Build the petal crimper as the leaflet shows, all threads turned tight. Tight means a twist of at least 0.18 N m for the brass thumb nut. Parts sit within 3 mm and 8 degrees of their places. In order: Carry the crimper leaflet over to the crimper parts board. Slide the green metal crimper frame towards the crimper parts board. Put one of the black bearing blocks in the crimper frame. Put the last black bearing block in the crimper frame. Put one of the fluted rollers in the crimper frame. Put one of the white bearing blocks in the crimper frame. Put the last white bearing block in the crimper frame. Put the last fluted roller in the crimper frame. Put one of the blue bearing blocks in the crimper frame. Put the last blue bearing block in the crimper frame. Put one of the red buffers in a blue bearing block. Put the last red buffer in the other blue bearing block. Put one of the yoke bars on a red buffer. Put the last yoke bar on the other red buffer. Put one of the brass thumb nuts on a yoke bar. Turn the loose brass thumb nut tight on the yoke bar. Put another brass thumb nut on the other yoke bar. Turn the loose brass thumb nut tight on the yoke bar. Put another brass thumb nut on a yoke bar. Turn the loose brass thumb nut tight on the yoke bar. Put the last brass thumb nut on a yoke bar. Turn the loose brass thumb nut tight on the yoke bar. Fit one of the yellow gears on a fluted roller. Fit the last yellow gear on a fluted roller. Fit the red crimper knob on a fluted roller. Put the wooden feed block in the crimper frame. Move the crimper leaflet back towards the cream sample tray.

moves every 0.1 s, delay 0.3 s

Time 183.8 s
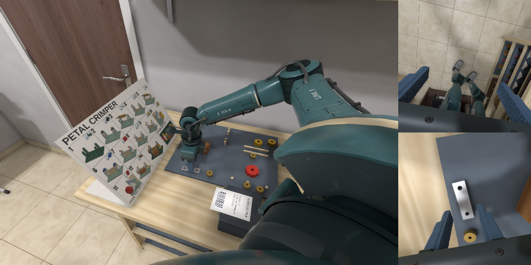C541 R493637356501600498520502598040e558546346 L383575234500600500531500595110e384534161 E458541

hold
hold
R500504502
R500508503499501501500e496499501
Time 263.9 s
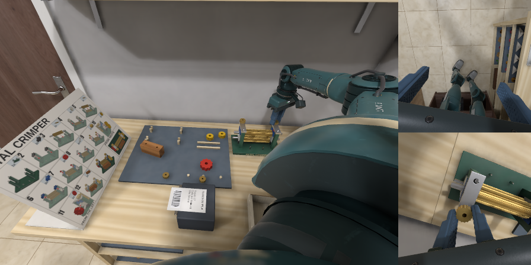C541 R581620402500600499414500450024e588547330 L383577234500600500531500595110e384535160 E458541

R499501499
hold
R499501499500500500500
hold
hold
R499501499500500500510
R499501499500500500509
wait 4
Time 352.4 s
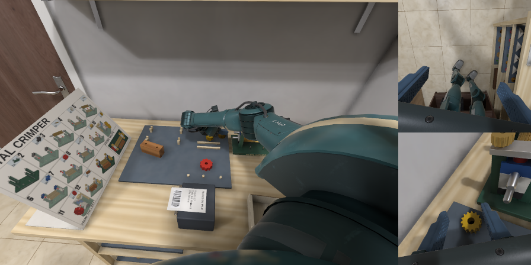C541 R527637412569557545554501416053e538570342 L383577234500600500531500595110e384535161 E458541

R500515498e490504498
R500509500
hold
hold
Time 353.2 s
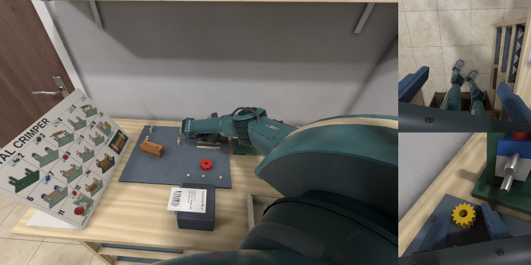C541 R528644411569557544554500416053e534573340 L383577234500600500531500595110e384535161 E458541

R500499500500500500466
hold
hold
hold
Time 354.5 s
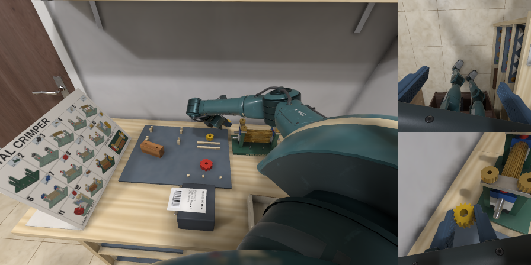C541 R533622410563564543553504415030e554560344 L383577234500600500531500595110e384535160 E458541

R547494490499502529500
R547498490499502531500
R547499491499503532500
R547499490500503532500e536476458
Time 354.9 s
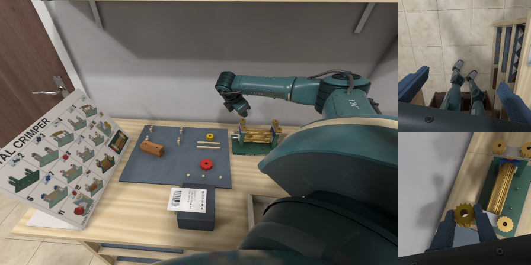C541 R548609406540582540547520414030e581548335 L383577234500600500531500595110e384535161 E458541

R547498491500502531500e528485461
R544497492500502531500e521496467
R539499493501503529500
R536509493501502525500
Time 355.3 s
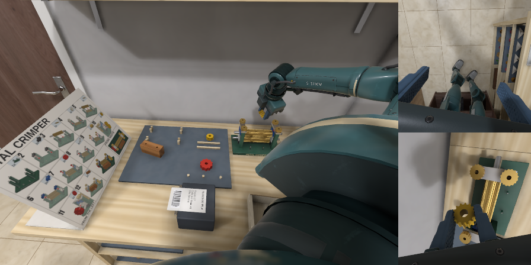C541 R569609402500593538530536412030e601535317 L383577234500600500531500595110e384535160 E458541

R534519493501501520500
R524526496501501515500
R514531497501500510500
R510533497500500508500
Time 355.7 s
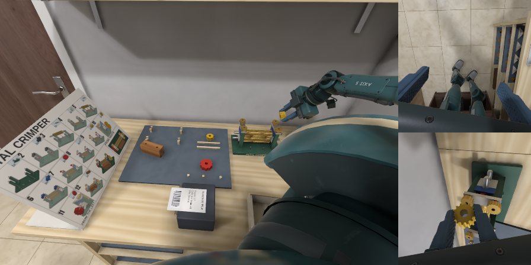C541 R587610398464585539509544411030e607537307 L383577234500600500531500595110e384535161 E458541

R508528498500500506500e485508522
R505519500e486502520
R503514500500500501500e485497522
R502514500
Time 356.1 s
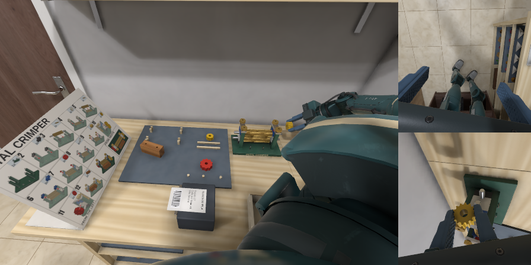C541 R595623397450577540500546411030e605544312 L383577234500600500531500595110e384535160 E458541

R502516500500500501500
R501515501501501502500
R501515500501501502500
R498514500
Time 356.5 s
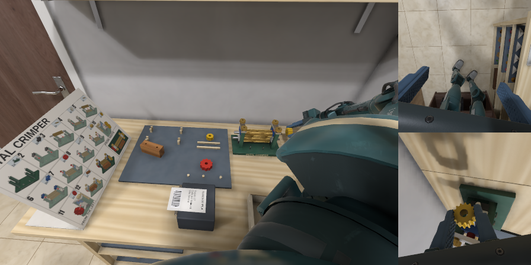C541 R597630396447575540499546411030e597544321 L383577234500600500531500595110e384535161 E458541

R493514500500500502500
R493510501
hold
hold
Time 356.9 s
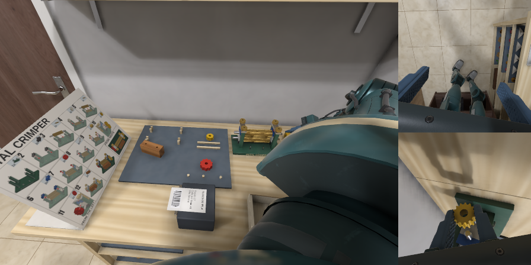C541 R597637396446574540497546411030e590549328 L383577234500600500531500595110e384535161 E458541

hold
hold
hold
hold
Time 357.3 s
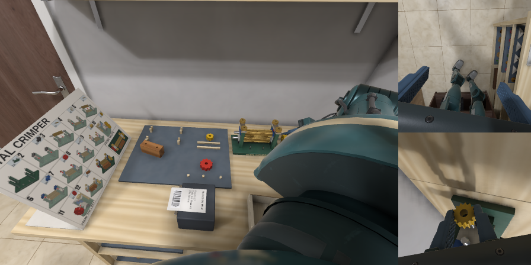C541 R596639396445573540496546411030e588552329 L383577234500600500531500595110e384535160 E458541

R499499500
hold
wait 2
R497502497500501500500e507495495
R493502495
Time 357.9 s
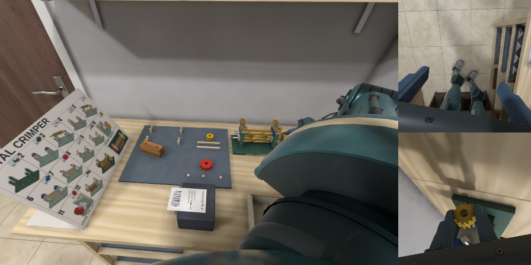C541 R595639396445573541496546411030e588551329 L383577234500600500531500595110e384535161 E458541

R492500496
R491500499
R489500501
R487500501
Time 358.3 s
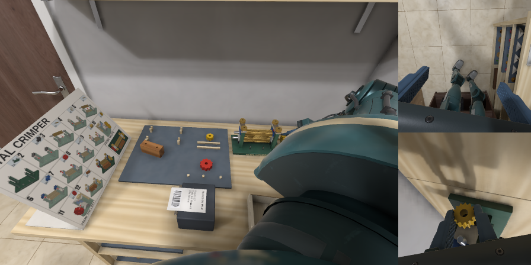C541 R593639395445573541495546412030e591549328 L383577234500600500531500595110e384535161 E458541

R489500500
R492500500
R496500500
hold
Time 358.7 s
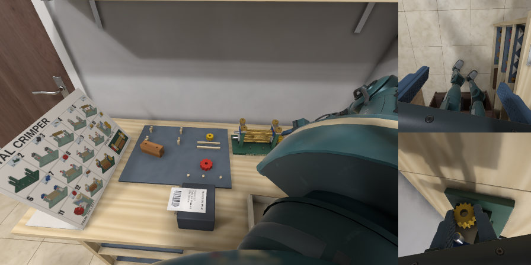C541 R588639395445573541496546412030e593547326 L383577234500600500531500595110e384535161 E458541

hold
R499500500500500500511
hold
hold
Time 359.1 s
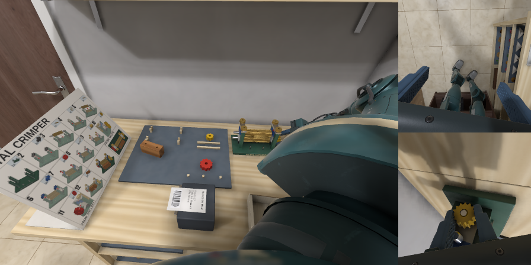C541 R587639395445573541495546412030e593546325 L383577234500600500531500595110e384535160 E458541

hold
hold
hold
hold
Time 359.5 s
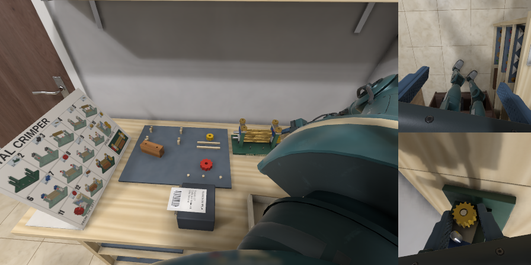C541 R587639395445573541495546412041e594546325 L383577234500600500531500595110e384535161 E458541

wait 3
R510495499500500500512
R518487498
R515470498
R506453499e525474470
R501442499
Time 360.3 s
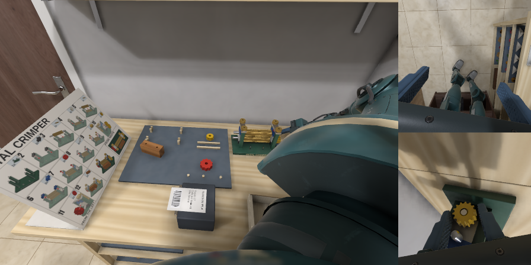C541 R588639395445573541496546412047e594546325 L383577234500600500531500595110e384535160 E458541

R496442500499499498500
R484458502499497492500
R472478503500494486500
R462492505500491479500
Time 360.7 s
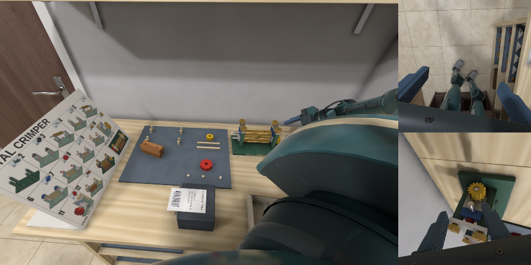C541 R592622395445573541495547412053e603537315 L383577234500600500531500595110e384536161 E458541

R457498506501489474500e488481512
R455500506503489474500e485485516
R456500506504490476500e483489519
R458501506505491477500e483497521
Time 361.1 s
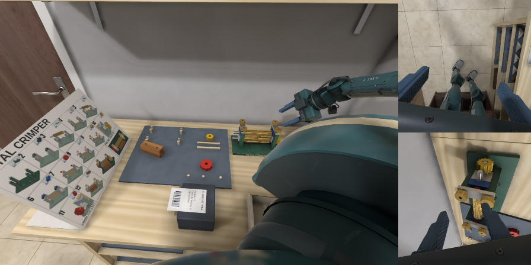C541 R582610396458583537512545412053e604526310 L383577234500600500531500595110e384536161 E458541

R459502507505490477500e486511521
R459502508506490477500e490531521
R460502508507490476500
R462503509508491476500
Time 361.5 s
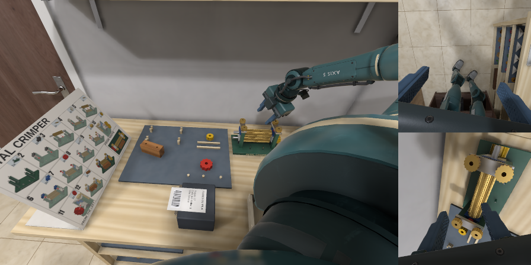C541 R563609398485592537542539418053e597521318 L383577234500600500531500595110e384535161 E458541

R461508509509491476500e473588517
R457516510510491476500e457577517
R453524510511490476500
R456533509511490478500
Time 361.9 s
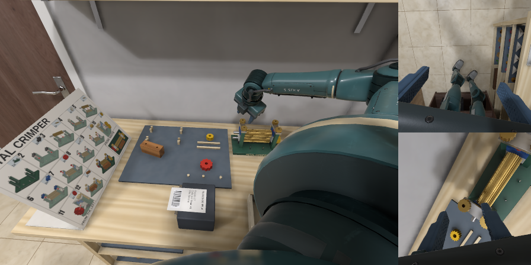C541 R545611401511589545566528430053e593544327 L383577234500600500531500595110e384535161 E458541

R462534507510491481500e456526512
R471528505508492485500e465500517
R479521506507494488500e471486518
R483519505506495490500e470487516
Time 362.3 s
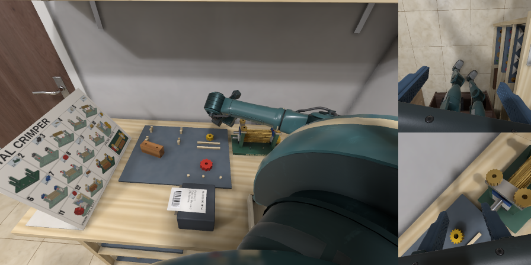C541 R526621405531573561581513443053e573573332 L383577234500600500531500595110e384535160 E458541

R486520504504496493500e474494510
R491521502502498496500e481502504
R496515500e489503501
hold
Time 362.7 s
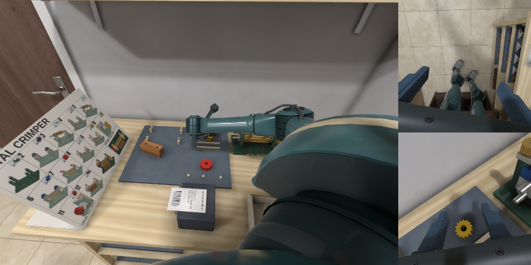C541 R515631407537559571588502452053e558570339 L383577234500600500531500595110e384535161 E458541

hold
hold
R499508500499500501500
R499516499
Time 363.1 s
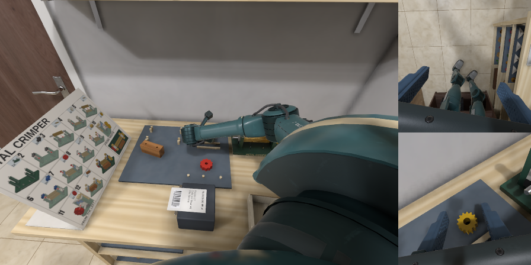C541 R513637407538557573589500454053e553571340 L383577234500600500531500595110e384535160 E458541

R499518499
R500515500
R500508500
hold
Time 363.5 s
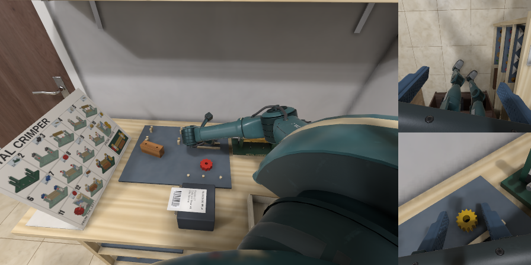C541 R512639407538558573589500454053e552572340 L383577234500600500531500595110e384535161 E458541

R500500500500499500500
R500500500500499500460
R500500500500500500460
R500500500500500500460
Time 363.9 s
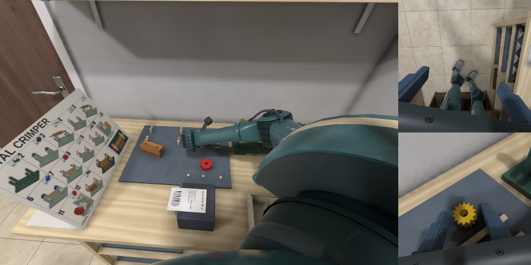C541 R512644407538558572589500454053e550574339 L383577234500600500531500595110e384535160 E458541

R500500500500500500460
R500500500500500500466
hold
hold
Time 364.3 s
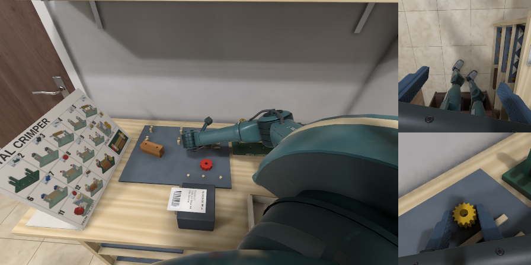C541 R512644407537558573589500454039e550574339 L383577234500600500531500595110e384535160 E458541

hold
R501487500e503485507
R504474499499501502500e512476509
R516464498496504507500e529472505
R528461496493506512500
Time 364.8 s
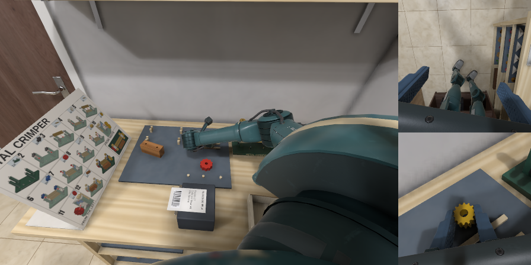C541 R512644407537558573589500454030e550574339 L383577234500600500531500595110e384535160 E458541

R535457495491507515500
R536457494491508516500
R538458494490508517500
R540461494490509518500
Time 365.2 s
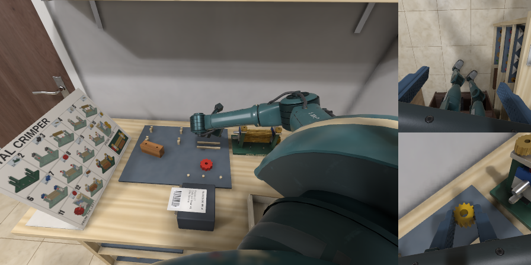C541 R521628406534567566586507449030e562563341 L383577234500600500531500595110e384535161 E458541

R545470493490510521500
R549481492490510524500
R550491493491510525500
R550496493493511525500
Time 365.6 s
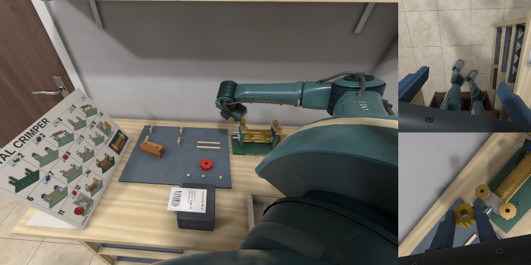C541 R537611403522583551575520436030e583549334 L383577234500600500531500595110e384535161 E458541

R550499493494511526500
R551500493495512528500
R552499494495512529500e517494473
R549499495496512528500
